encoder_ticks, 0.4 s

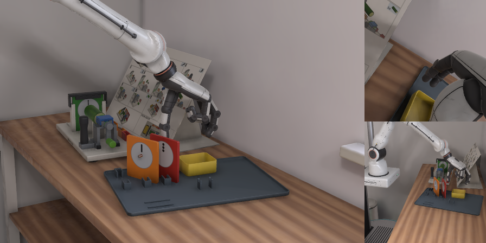R joints 10 24 100 10 24 -29, 725 -68 933, -1 1 -100, 100 -1 -1, 110, tips 21 1 177, 34 132 178, 9 132 178, -14 57 94, -30 56 85. Torso joints 497. Base. Camera 9 -1522 1450, 42 86 -29, 90 -43 2
2157,2320,3189,2166,2320,1721,110,21,1,177,34,132,178,9,132,178,-14,57,94,-30,56,85,497,0,0,2048

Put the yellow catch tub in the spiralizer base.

2192,2380,3148,2230,2297,1644,110,21,0,177,33,133,178,9,132,178,-15,57,94,-30,56,84,497,0,0,2048
